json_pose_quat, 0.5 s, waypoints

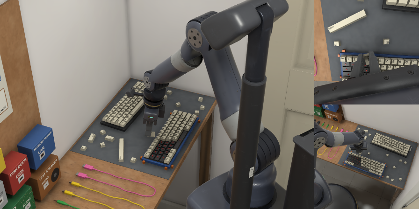R 493 95 72, 9 11 -99, 80 -60 1, 14. Base. Camera -745 835 1252, 68 -43 -59, -54 -84 -2
{"arm": {"position": [0.493, 0.095, 0.072], "rotation": [0.028, -0.893, -0.444, -0.065], "gripper": 0.014}, "base": [0.000, 0.000, 0.000]}

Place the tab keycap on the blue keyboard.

{"arm": {"position": [0.430, 0.126, 0.071], "rotation": [0.056, -0.578, -0.813, -0.042], "gripper": 0.010}}
